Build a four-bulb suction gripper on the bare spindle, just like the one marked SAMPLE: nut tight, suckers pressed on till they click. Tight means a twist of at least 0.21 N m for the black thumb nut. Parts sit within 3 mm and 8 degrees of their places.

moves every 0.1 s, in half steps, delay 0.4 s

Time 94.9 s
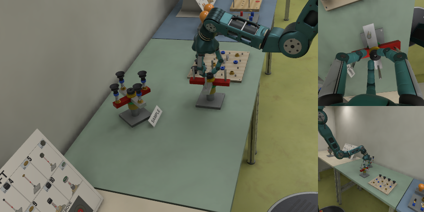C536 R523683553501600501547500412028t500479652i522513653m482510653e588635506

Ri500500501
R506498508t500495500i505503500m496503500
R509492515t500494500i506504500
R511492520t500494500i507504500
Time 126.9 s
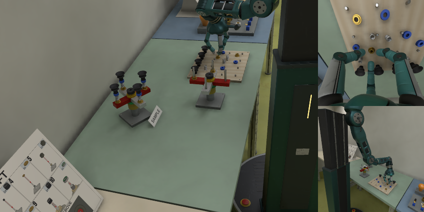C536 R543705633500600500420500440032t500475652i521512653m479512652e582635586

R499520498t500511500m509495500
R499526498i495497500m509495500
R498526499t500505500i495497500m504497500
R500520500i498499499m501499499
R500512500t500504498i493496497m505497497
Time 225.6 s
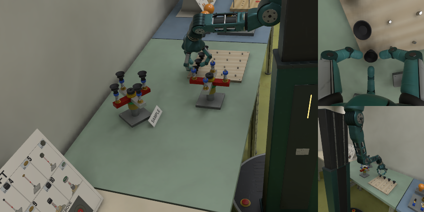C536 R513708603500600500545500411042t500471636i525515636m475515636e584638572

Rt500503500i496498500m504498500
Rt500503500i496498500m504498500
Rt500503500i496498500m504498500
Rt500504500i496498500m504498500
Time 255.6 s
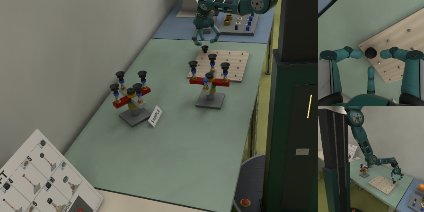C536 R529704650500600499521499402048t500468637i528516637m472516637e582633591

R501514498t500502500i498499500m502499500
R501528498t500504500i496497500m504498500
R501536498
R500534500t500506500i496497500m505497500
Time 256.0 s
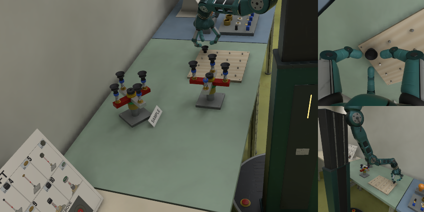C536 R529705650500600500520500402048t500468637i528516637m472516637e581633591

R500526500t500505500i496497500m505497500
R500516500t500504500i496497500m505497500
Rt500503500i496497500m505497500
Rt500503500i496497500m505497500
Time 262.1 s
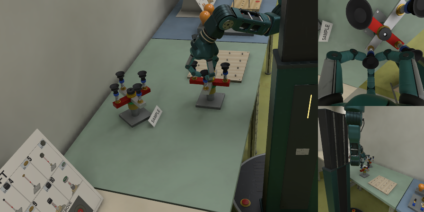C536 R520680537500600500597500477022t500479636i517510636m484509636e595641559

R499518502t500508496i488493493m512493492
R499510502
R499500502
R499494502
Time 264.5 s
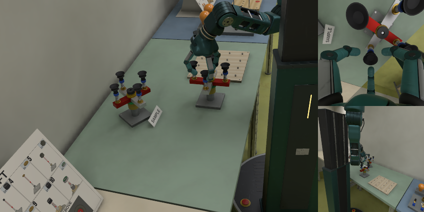C536 R520675537500600500596500471064t500460647i535520647m464521647e594640558

R574442485501486498500t500499500
R572456486501486498500t500499500
R563470488501488498500
R548484490501490498500
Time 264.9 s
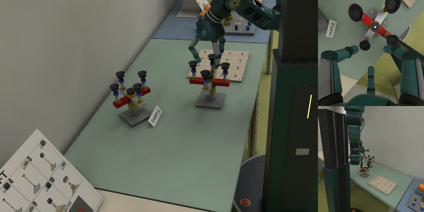C536 R527660535499600500597501476070t500457651i537522651m463522651e592640557

R533496494501494498500
R517500498501496498500
hold
hold
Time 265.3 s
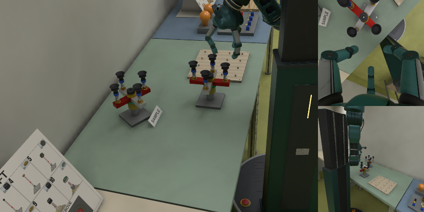C536 R541651532499600500599501485070t500457651i537522651m463522651e596641556

hold
hold
hold
hold
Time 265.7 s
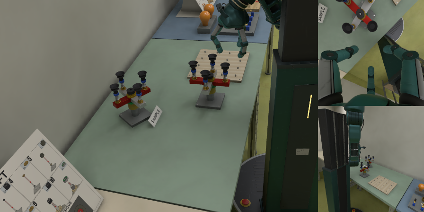C536 R545651532500600500599500487070t500457651i537522651m463522651e598641557

hold
hold
hold
hold
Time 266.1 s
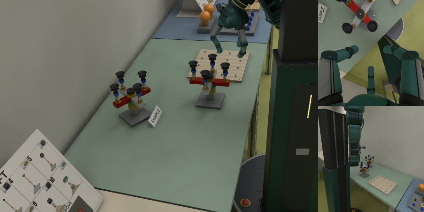C536 R544651532500600500599500487070t500457651i537522651m463522651e598641557

hold
hold
hold
hold
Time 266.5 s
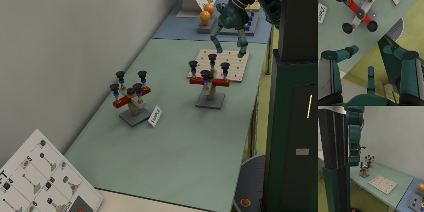C536 R544651532500600500599500487070t500457651i537522651m463522651e598641557

done
